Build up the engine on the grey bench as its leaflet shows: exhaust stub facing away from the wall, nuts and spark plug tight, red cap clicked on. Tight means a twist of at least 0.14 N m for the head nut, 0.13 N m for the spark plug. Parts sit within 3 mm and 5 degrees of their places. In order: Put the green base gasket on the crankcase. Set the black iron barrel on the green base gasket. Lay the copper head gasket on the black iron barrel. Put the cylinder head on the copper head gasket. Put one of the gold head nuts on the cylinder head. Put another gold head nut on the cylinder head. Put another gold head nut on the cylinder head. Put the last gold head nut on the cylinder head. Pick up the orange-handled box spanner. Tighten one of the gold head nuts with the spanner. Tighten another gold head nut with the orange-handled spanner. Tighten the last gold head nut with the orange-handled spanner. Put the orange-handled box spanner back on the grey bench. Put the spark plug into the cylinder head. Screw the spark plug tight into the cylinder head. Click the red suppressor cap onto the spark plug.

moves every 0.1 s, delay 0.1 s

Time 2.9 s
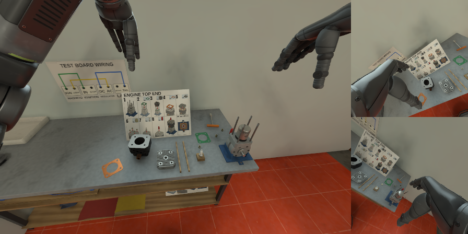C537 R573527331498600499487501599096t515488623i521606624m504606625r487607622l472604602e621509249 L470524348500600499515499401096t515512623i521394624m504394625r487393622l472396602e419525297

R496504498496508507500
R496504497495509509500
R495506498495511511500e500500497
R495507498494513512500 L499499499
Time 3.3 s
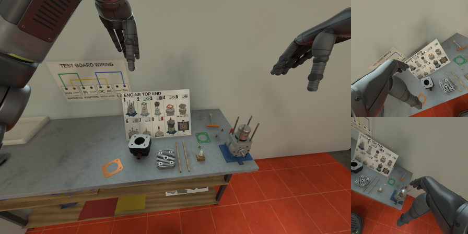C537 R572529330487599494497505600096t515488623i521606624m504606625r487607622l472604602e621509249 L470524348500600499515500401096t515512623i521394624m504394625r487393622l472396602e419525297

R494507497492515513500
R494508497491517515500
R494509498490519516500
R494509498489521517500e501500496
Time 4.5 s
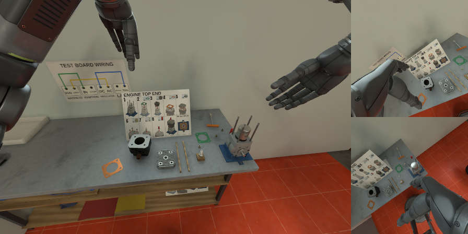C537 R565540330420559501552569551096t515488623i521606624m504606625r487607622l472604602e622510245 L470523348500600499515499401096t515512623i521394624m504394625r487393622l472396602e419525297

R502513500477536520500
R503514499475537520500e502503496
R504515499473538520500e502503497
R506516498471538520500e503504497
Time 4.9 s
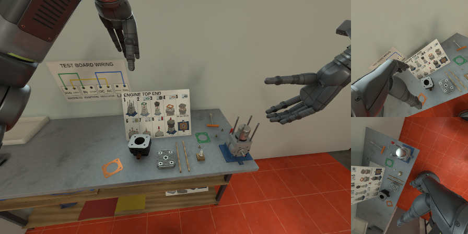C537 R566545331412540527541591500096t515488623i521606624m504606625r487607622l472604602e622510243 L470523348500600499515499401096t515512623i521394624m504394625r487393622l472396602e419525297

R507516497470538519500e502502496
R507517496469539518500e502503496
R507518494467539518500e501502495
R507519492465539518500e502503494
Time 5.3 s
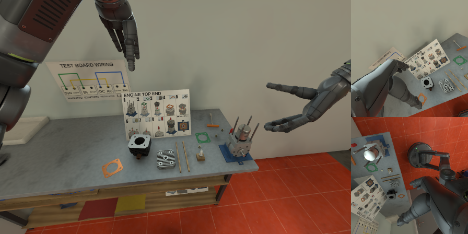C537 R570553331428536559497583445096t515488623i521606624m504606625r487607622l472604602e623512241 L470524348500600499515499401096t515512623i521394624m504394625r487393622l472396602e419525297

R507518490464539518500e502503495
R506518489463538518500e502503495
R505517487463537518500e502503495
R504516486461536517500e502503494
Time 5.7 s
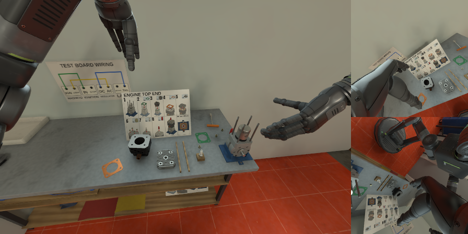C537 R573560328448551569452549427096t515488623i521606624m504606625r487607622l472604602e623512240 L470523348500600499515500401096t515512623i521394624m504394625r487393622l472396602e419525297

R502514485460536517500e502503495
R501513484460535518500e501503495
R500511484460533518500e501503494
R499509485460531518500e502504495
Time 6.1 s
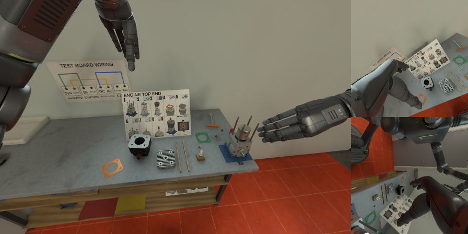C537 R575567322464575556414497448096t515488623i521606624m504606625r487607622l472604602e624513238 L470524348500600499515499401096t515512623i521394624m504394625r487393622l472396602e419525297

R498506486459530518500e502504496
R498504487460528518500e502503495
R498503488461527518500e501503495
R497501490462525518500e501503495
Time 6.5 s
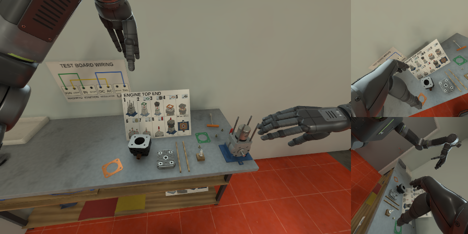C537 R575571316460588525409459498096t515488623i521606624m504606625r487607622l472604602e625515236 L470523348500600499515500401096t515512623i521394624m504394625r487393622l472396602e419525297

R497500492463524518500e501503495
R498498493464522518500e501503496
R499497495466520517500e501503496
R499497497467519517500e501503496
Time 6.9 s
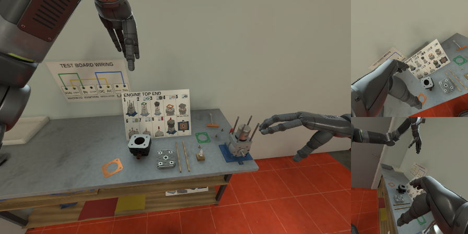C537 R574570312442581497428450548096t515488623i521606624m504606625r487607622l472604602e625515234 L470523348500600499515499401096t515512623i521394624m504394625r487393622l472396602e419525297

R500496498468518517500e501503496
R501496499471516517500e501503496
R501496500473515516500e501503497
R502497501474513515500e501502498
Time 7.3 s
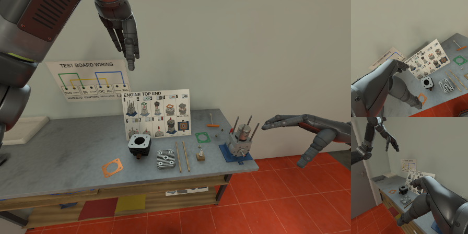C537 R573568311422561483454464581096t515488623i521606624m504606625r487607622l472604602e625516232 L470523348500600499515500401096t515512623i521394624m504394625r487393622l472396602e419525297

R502497501476512514500e501502497
R503497502479511514500
R503497502482510512500e500501498
R503498502484508511500e501502498
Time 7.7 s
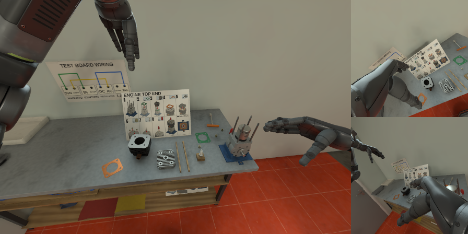C537 R574567311409538481474485595096t515488623i521606624m504606625r487607622l472604602e625517231 L470523348500600499515500401096t515512623i521394624m504394625r487393622l472396602e419525297

R502498502486507510500
R502499502488506508500e501503499
R502498502490505506500
R501499501492503505500
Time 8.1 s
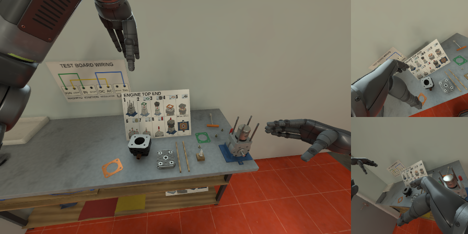C537 R576566313404521484485502599096t515488623i521606624m504606625r487607622l472604602e626518230 L469523348500600499515499401096t515512623i521394624m504394625r487393622l472396602e419525297

R500499500495502504500
hold
hold
hold
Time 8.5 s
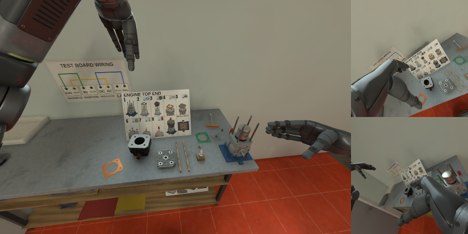C537 R576566313403517485486506599096t515488623i521606624m504606625r487607622l472604602e626518230 L470523348500600499515500401096t515512623i521394624m504394625r487393622l472396602e419525297

hold
hold
R498498499
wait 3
R499499500499500500500
Lr500504501
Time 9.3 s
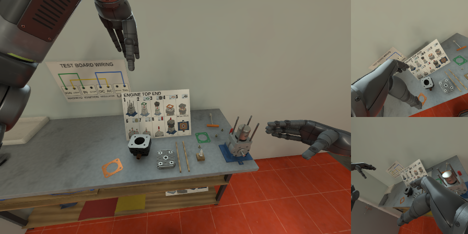C537 R576565313403517485486506599096t515488623i521606624m504606625r487607622l472604602e625517230 L470523348500600499515500401096t515512623i521394624m504394625r487393622l472396602e419525297

Li501500500m501500500r500524499l501512505
Li502500500m502500500r501558481l504543504
Li502500500r502559455l507563480
Lr503537450l506550456
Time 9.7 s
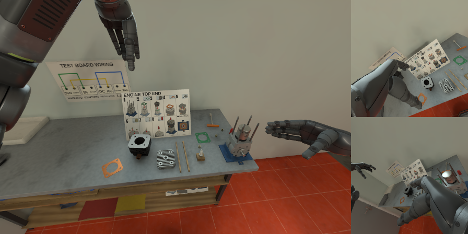C537 R576565313403517485486507599096t515488623i521606624m504606625r487607622l472604602e625517230 L470523348500600499515500401096t515512623i523395624m506394625r488450602l476440605e419525297

Lr502511468l503522458
Ll500502477
Ll500499492
Lr500499495l500499496 B501499499
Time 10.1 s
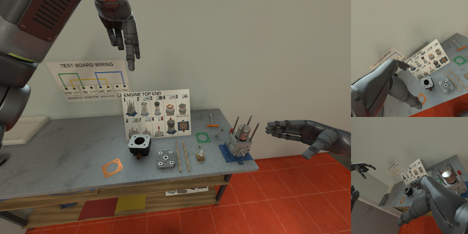C537 R576565313403517485486507599096t515488623i521606624m504606625r487607622l472604602e625517231 L470523348500600499515500401096t515512623i523394624m506394625r490461570l478462562e419525297

Lr500499496 B504494496
Lr500500498 B510484489
Lr500500499 B517473482
L505501504500500500500 B522464476
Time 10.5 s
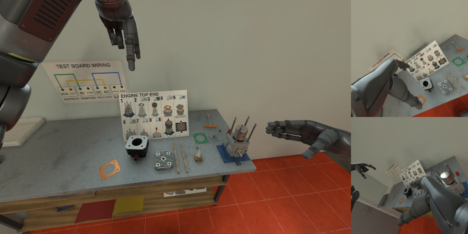C537 R576565313403518485486506599096t515488623i521606624m504606625r487607622l472604602e626517232 L470523349500600500515500401096t515512623i523394624m506394625r490460567l478461560e420525297

R505502505 B527456471
R502500502500500500500 B531449466
L501499501 B533445463
R500499500 B534443462
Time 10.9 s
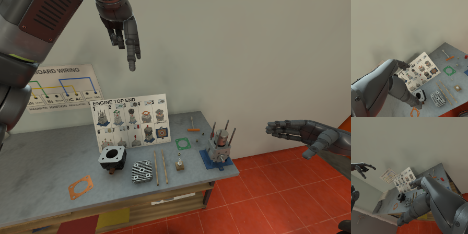C537 R576565313403517485486507599096t515488623i521606624m504606625r487607622l472604602e623517230 L470524348500600500515500401096t515512623i523394624m506394625r490460566l478461560e416525293

B534444462
B533445462
B531448464
B528454469
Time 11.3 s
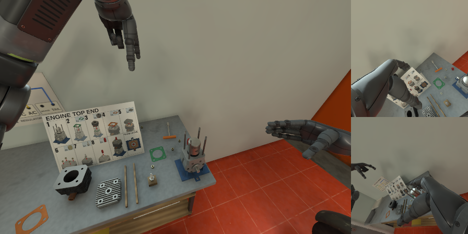C537 R576565313403517485486507599096t515488623i521606624m504606625r487607622l472604602e623517229 L470523348500600500515500401096t515512623i523394624m506394625r490460566l478461560e416525293

B524462475
B518470480
B512480486
B506491493
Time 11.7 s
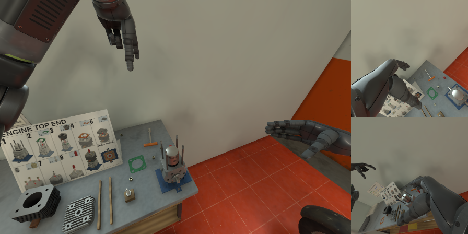C538 R575565312403517485486507599096t515488623i521606624m504606625r487607622l472604602e623517229 L469524348500600499515499401096t515512623i523394624m506394625r490460566l478461560e416525294

hold
hold
hold
hold
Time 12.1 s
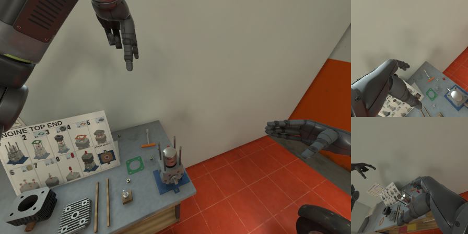C537 R575565313403518485486507599096t515488623i521606624m504606625r487607622l472604602e625517230 L469523348500600500516500401096t515512623i523394624m506394625r490460566l478461560e419526297

hold
hold
hold
hold
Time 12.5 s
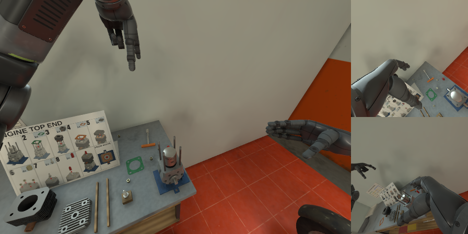C537 R576565313403517485486507599096t515488623i521606624m504606625r487607622l472604602e625517230 L470523348500600500515500401096t515512623i523394624m506394625r490460566l478461560e419525297

L494513499500495500500t500498500i500505501m500502500e492502498
L491528500500489500500t500495501i500508501m500505500e485503496
L488544501500482500500i501507501e479503493
R500500500 L486551502500477500500t500493501m500505500e480501492
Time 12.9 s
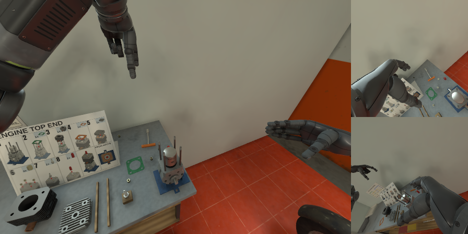C537 R576565313403517485486507599096t515488623i521606624m504606625r487607622l472604602e625517230 L467533349500600500528500404093t515508624i523402625m506398625r490460566l478461560e414526295

L485555502500474500500m500505500e484498492
L485556502500471499500t500489502i499505501m500505501r500500499l501500499e491495494
L485557501500470499500t500499500i500501500m500502500r499500500l501500500e498493496
L486556501500469500500e505493499
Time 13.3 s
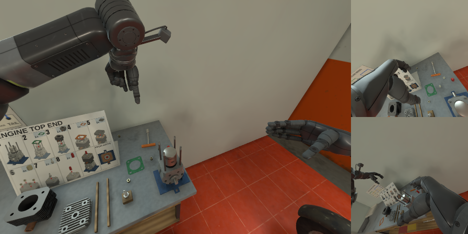C537 R576565313403517485486507599096t515488623i521606624m504606625r487607622l472604602e625517230 L463553349500600500557500418081t515500625i524405626m506403626r490460566l479461559e409526293

L486556501500468500500i500498499r500500501e511493502
L486556502500468500500e515494504
L486556502500468500500e519495506
L486557501500469500500e523499509
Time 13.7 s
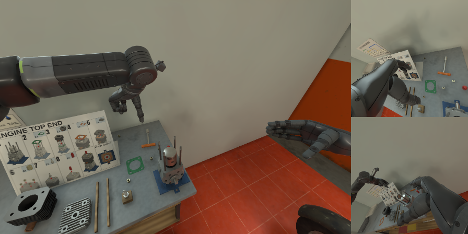C537 R576565313403517485486507599096t515488623i521606624m504606625r487607622l472604602e625517230 L457575350500600500586500450085t515503624i524404625m506403625r490460566l479461560e412523293

L487556501500470500500e522507511
L486556501500470500500e518521514
L486557502500471500500e514533516
L487556502500473500500e511538515
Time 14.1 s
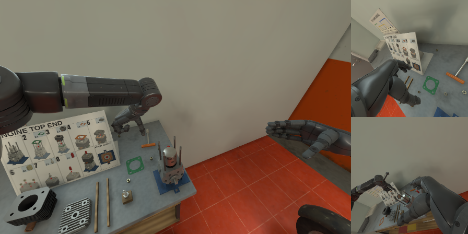C537 R576565313403517485486507599096t515488623i521606624m504606625r487607622l472604602e625517230 L452600351500600500600500493085t515503624i524404625m506403625r490460566l479461560e421530299

L488557501500475499500
L488557501500476500500
L488557501500479500500
L488556500500481500500
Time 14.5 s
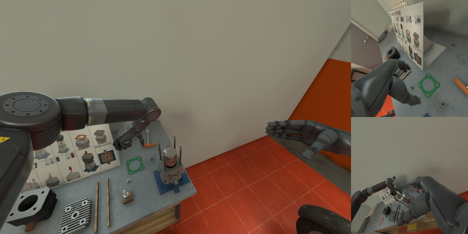C537 R576565313403517485486507599096t515488623i521606624m504606625r487607622l472604602e625517230 L448620351500600500597500523085t515503624i524404625m506403625r490460566l479461560e424542302

L489550500501484500500
L491539500501488500500
L494523500
hold
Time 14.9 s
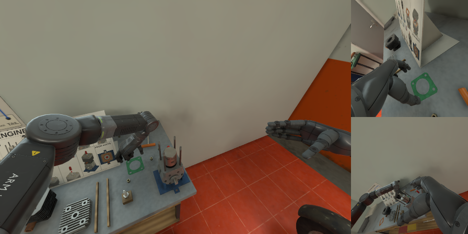C537 R576565313403517485486507599096t515488623i521606624m504606625r487607622l472604602e625517230 L444638352500600500591500542085t515503624i524404625m506403625r490460566l479461560e427557304

hold
L499499499500500500500
hold
hold
L501509500
